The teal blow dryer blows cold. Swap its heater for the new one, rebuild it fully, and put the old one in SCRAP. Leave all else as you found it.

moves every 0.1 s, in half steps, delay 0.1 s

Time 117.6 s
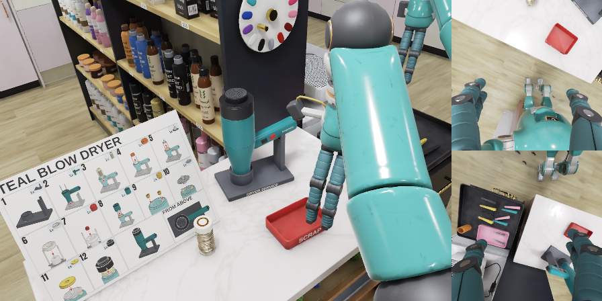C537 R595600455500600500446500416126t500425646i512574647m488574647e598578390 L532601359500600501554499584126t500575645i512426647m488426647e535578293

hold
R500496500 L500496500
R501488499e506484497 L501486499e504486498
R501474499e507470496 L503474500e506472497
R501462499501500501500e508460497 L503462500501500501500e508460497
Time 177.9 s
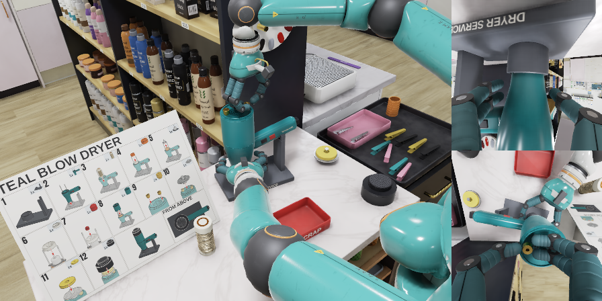C537 R503622455500600500417500445014t500484630i512515630m488516631e578569450 L494662454491534594400500490074t500546645i512455646m488454647e507609332

R501500498500526500500
R501500498
hold
Rt500504500i500496500m500496500
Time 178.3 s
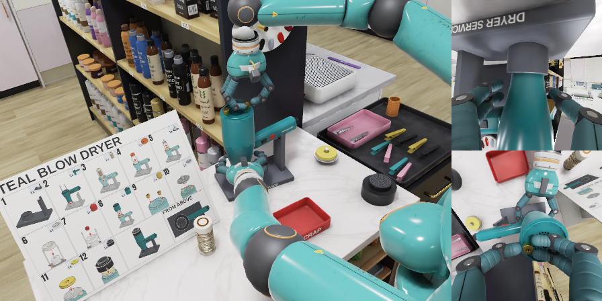C537 R503622455500600500404500474014t500484630i512515630m488516631e578569450 L494662454491534594400500490074t500546645i512455646m488454647e507609332

R500500500500498500500t500505500i500495500m500495500
Rm500495500
Rt500501498i500499499m500499499
R499502502500490500500t500502497i500500499m500497498
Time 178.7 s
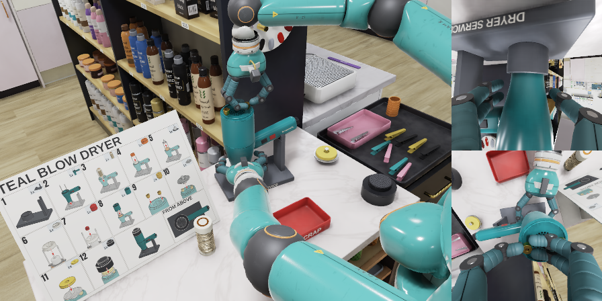C537 R503622455500600500404500473008t500487630i512511630m488513631e578569450 L494662454491534594400500490074t500546645i512455646m488454647e507609332

R501502503500450500500t500505497i500498499m500495498
R503500503501406498500m500495498e506498500
R505500504503384499500i500497499
R502500505503380499500t500505498m500493497
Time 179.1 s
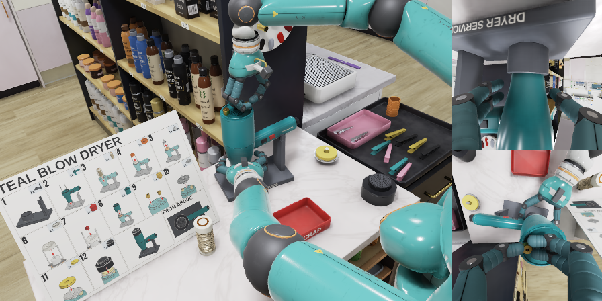C537 R503622455500600500419500441006t500488629i512509629m488513631e578569450 L494662454491534594400500490074t500546645i512455646m488454647e507609332

R502500505503380499500t500506497i500498499
R501502507501380498500i500498499m500492496
R500502506501380498500
R498502506502380501500t500507496i500498499m500491495
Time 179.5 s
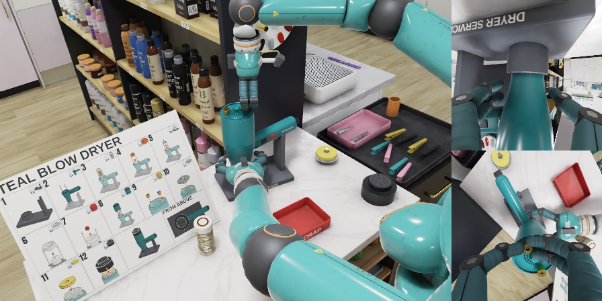C537 R503622457500600500507500400005t500488629i512507628m488514631e578570450 L494662454491534594400500490074t500546645i512455646m488454647e506609332

R498502506502380501500
R496502505503380499500t500508495i500498499m500490495
R494502504503380499500
R495502502503380499500
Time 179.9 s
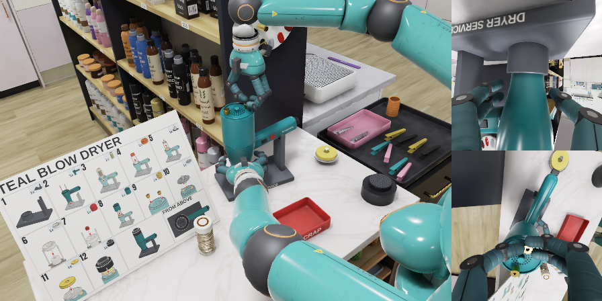C537 R503622458500600500582500443004t500488629i512505627m488514631e577572450 L494662454491534594400500490074t500546645i512455646m488454647e506609332

R496502500503380499500t500507496
R494502500501380498500i500501501m500491496e495498496
R494502500501380498500t500506497
R494502498502380501500m500492496
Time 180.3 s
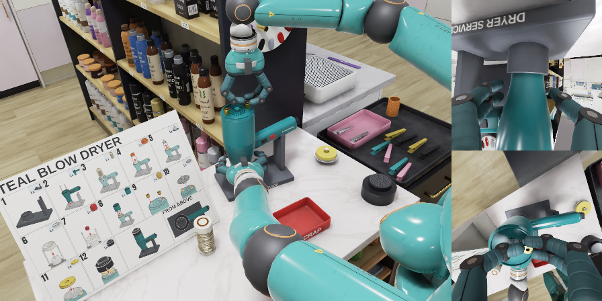C537 R502622458500600500596500528004t500488629i512505627m488514631e576572450 L494662454491534594400500490074t500546645i512455646m488454647e507609332

R495502496502380501500t500505497
R497502497502380501500t500505498i500501501
R498502495503378499500t500504498
R498502495503380499500i500502501m500493497
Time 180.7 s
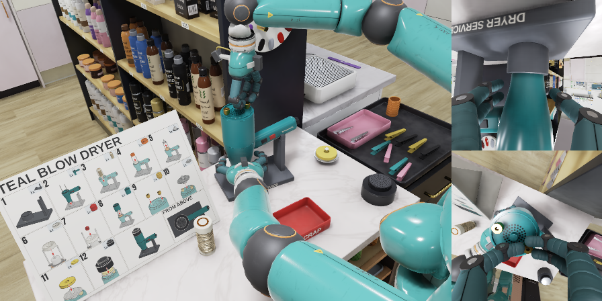C537 R501622457500600500539500592004t500488629i512506628m488514631e575573449 L494662454491534594400500490074t500546645i512455646m488454647e507609332

R500502496501380498500
R502502494501380498500
R502502494502380501500m500492496
R503502497502380501500t500505498i500499500
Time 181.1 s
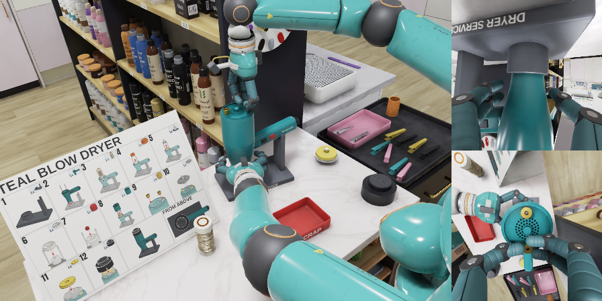C537 R501622455501600500453500588005t500488629i512507629m488514631e575574449 L494662454491534594400500490074t500546645i512455646m488454647e507609332

R505502498503380499500i500499499m500491495
R505502498501388498500
R503502499500428500500
hold
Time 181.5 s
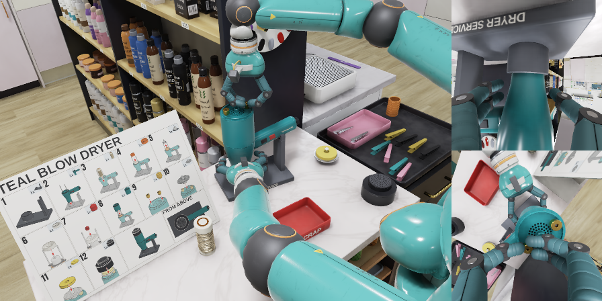C537 R502622455500600500403500525004t500488629i512506628m488514631e576575450 L494662454491534594400500490074t500546645i512455646m488454647e507609332

R499502502500496500500
hold
Ri500499500
Rt500504498m500493496
Rt500501499i500499500m500497499
R499502502500510500500t500499500i500501500m500501500
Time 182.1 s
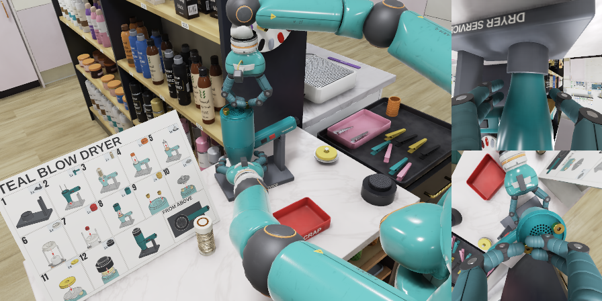C537 R502622455500600500402500519004t500488629i512506628m488514631e576575450 L494662454491534594400500490074t500546645i512455646m488454647e506609332

R497502501500552500500t500498500i500503500m500502500
R495502502499596502500t500496500i500505500m500504500e496492498
R494502504499616502500m500504500
R496498505497620501500m500501500
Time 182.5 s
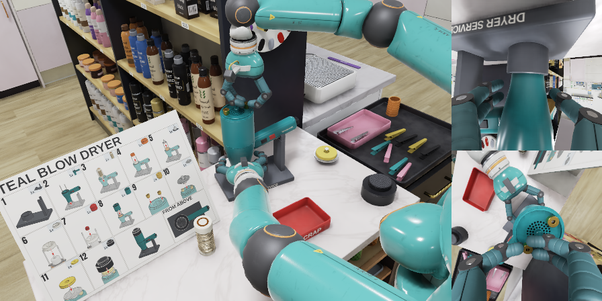C537 R501623455500600500415500553008t500486629i512508628m488515631e576574450 L494662454491534594400500490074t500546645i512455646m488454647e506609332

R496500505497620501500i500504501m500499500
R498500506497620501500i500504502
R500500506498620499500i500504502
R500500504500620500500
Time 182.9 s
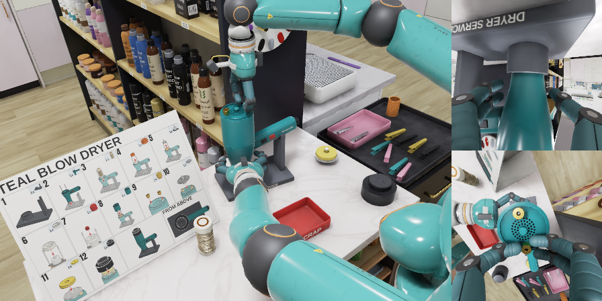C537 R501622456500600500488500599013t500484629i512512629m488516631e575574450 L494662454491534594400500490074t500546645i512455646m488454647e506609332

R500500504500620500500
R504500506499620502500m500499499
R505500504497620501500e508490501
R506502502497620501500
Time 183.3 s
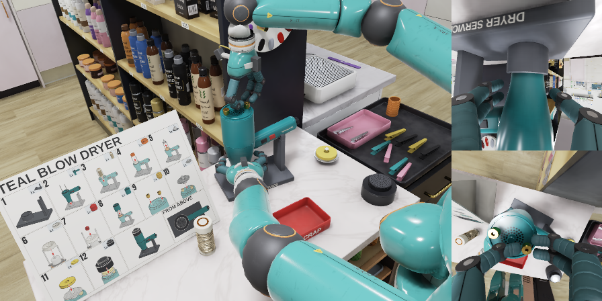C537 R501622457500600500570500571014t500484629i512515630m488516631e575573450 L494662454491534594400500490074t500546645i512455646m488454647e506609332

R506500502499620502500
R506500500498620499500
R506500500498620499500
R505500498497620501500
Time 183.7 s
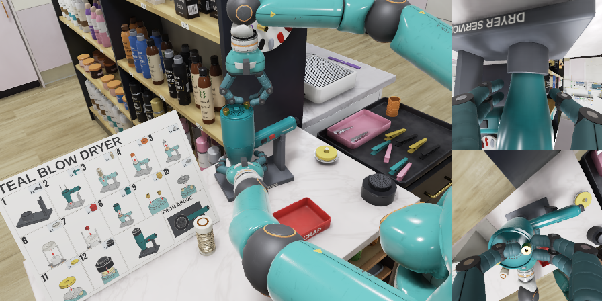C537 R502622458500600500600500502014t500484629i512515630m488515630e577572450 L494662454491534594400500490074t500546645i512455646m488454647e506609332

R505500498499620502500
R504500495498620499500
R502500494498620499500
R502500494497622501500e504490500
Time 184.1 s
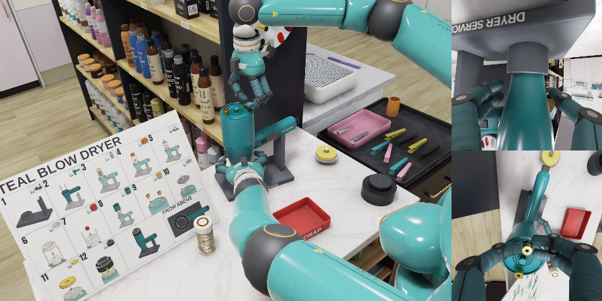C537 R503622457500600500564500423014t500484629i512515630m488515630e578571450 L494662454491534594400500490074t500546645i512455646m488454647e506609332

R502500496499620502500
R500500494497620501500
R499502493498620499500
R496500494498620499500
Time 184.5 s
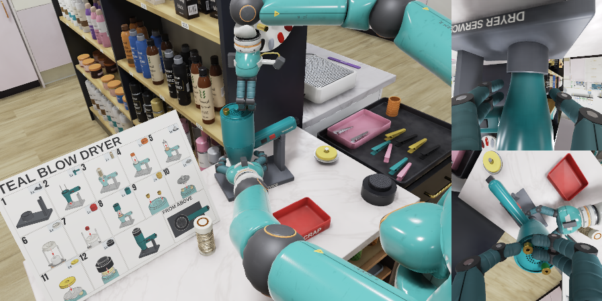C537 R504622456500600501480500402014t500484629i512515630m488515630e579570450 L494662454491534594400500490074t500546645i512455646m488454647e507609332

R495500496497620501500
R494500498499612502500
R496500498500570500500
R498500499500526500500
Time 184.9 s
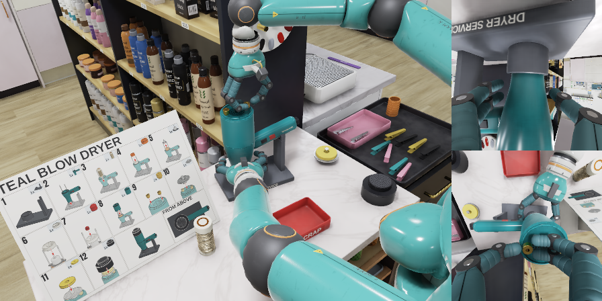C537 R503622455500600500407500462014t500484629i512515630m488515630e578569450 L494662454491534594400500490074t500546645i512455646m488454647e507609332

hold
hold
Rt500504500i500496500m500496500
Rt500505500m500495500
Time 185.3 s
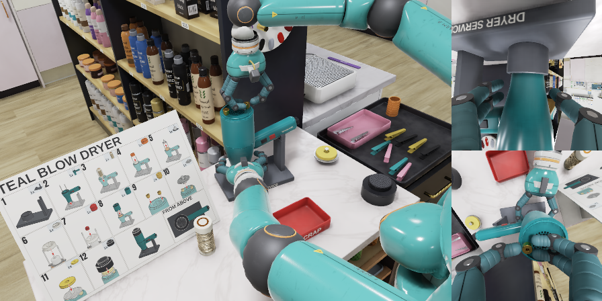C537 R502622455500600501404500473014t500484629i512515630m488515630e577569450 L494662454491534594400500490074t500546645i512455646m488454647e507609332

Rt500502500i500499500m500498500
R502500501500490500500t500502499i500499499m500498499
R504502502500448500500t500505496i500496498m500495497
R506500502500406500500t500509495i500494497m500492496
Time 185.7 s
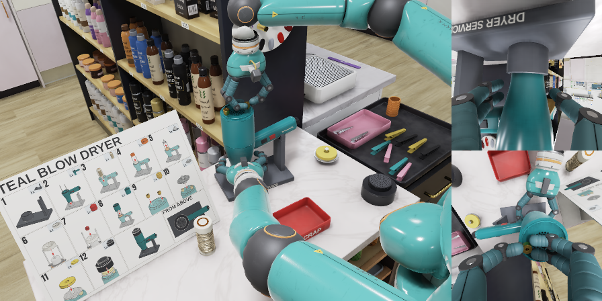C537 R503622455500600501406500466008t500487629i512512630m488513631e578569450 L494662454491534594400500490074t500546645i512455646m488454647e507609332

R505500504501386498500t500508495e504498502
R502500505503380499500t500509495i500496498m500491496
R502500505503378499500i500497499m500490495
R502500505503380499500
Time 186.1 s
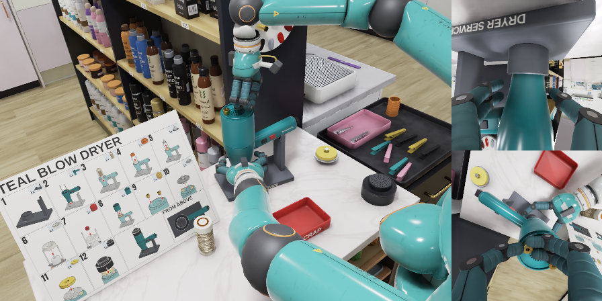C537 R503622456500600500463500407005t500488629i512506627m488514631e578569450 L494662454491534594400500490074t500546645i512455646m488454647e506609332

R500500506503380499500t500509494i500498500m500489495
R498500506503380499500
R496500505501380498500t500509495
R496502505501380498500t500507496i500501501m500491496
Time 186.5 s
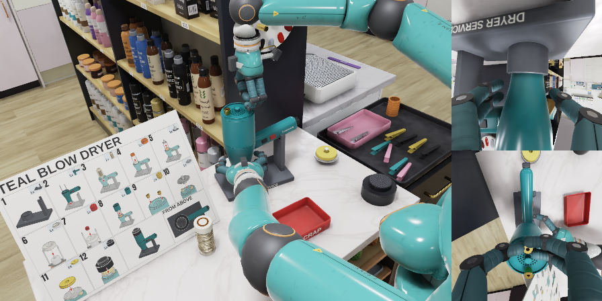C537 R503622457500600500549500413003t500488630i512504627m488514631e578571450 L494662454491534594400500490074t500546645i512455646m488454647e506609332

R494502504502380501500t500506496i500502501
R495502502502380501500t500505497i500503502m500492497
R495502502503380499500t500504498i500503502m500493498
R494502500503380499500t500503498m500494498
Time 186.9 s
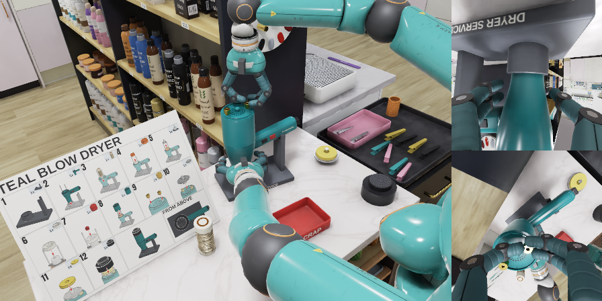C537 R502622458500600500596500473004t500488630i512505628m488514631e577572450 L494662454491534594400500490074t500546645i512455646m488454647e506609332

R494502498502380501500i500502501e494498498
R494502498502380501500
R494502498503380499500m500494497
R497502497503380499500i500500499m500493497
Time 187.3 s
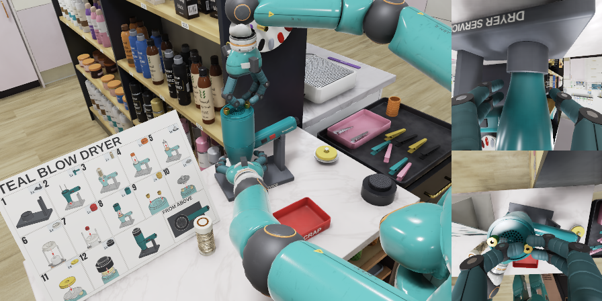C537 R501622457500600500582500558005t500488630i512508629m488514631e576572450 L494662454491534594400500490074t500546645i512455646m488454647e507609332

R498502495500380500500t500505497i500499499
R500502496500380500500t500506496i500498499m500492496
R500502494503378499500t500507496i500497499m500491496
R502500494503378499500
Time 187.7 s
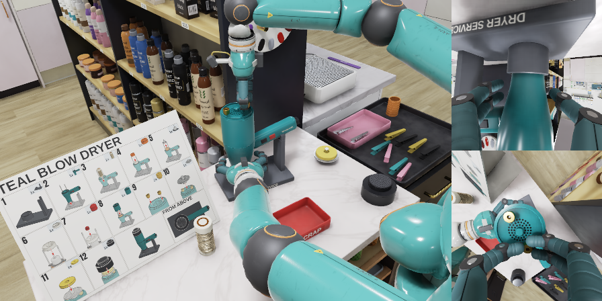C537 R501622456500600500495500600005t500488630i512507628m488514631e575573449 L494662454491534594400500490074t500546645i512455646m488454647e507609332

R502500494502380501500
R503500497500380500500i500501500
R505502498501380498500t500505497m500492497
R505502498503388499500i500502501m500493496
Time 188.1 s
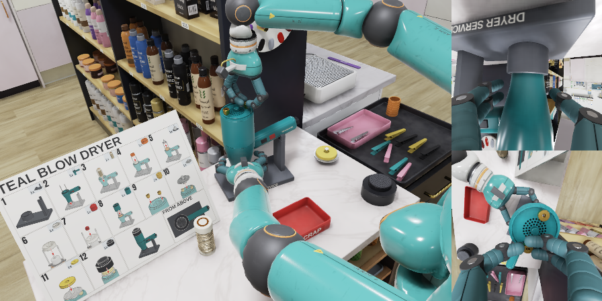C537 R501622455500600500426500567004t500488630i512505628m488514632e576574450 L494662454491534594400500490074t500546645i512455646m488454647e507609332

R503500499502430501500t500504498m500493497
R500500500500474500500
hold
hold
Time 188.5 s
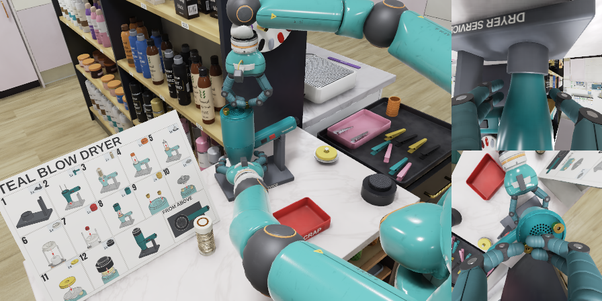C537 R502622455500600500402500520005t500488630i512507629m488514632e576575450 L494662454491534594400500490074t500546645i512455646m488454647e507609332

R500502500500502500500t500503498m500495497
R500502500500510500500t500501499m500498499
R497502501500550500500t500499500i500501500m500501500
R495500502497594501500t500498500i500502500m500502500e497492497
R494500504497616501500t500496500i500504500m500504500
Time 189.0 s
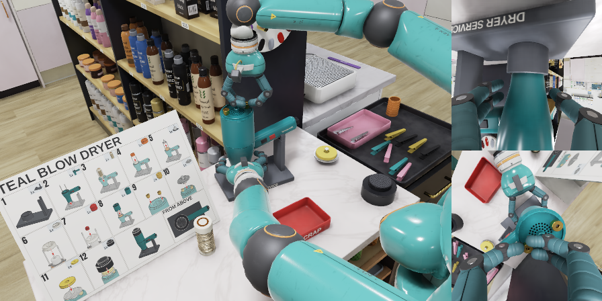C537 R502622455500600500406500535005t500488630i512507629m488514631e576575450 L494662454491534594400500490074t500546645i512455646m488454647e507609332

R496500505497620501500t500496500i500504500m500504500
R498502504498620499500m500501500
R498500506498620499500i500504501
R498500506499620502500i500504501
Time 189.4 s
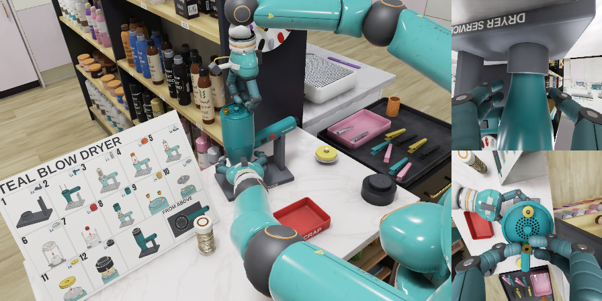C537 R501622456500600500466500594013t500483630i512511629m488517632e575574449 L494662454491534593400500490074t500546645i512455646m488454647e507610332

R500500504499620502500i500503501m500499499
R502500505498620499500i500502501m500499499
R502500505498620499500t500501500
R503500503499620502500e506490502
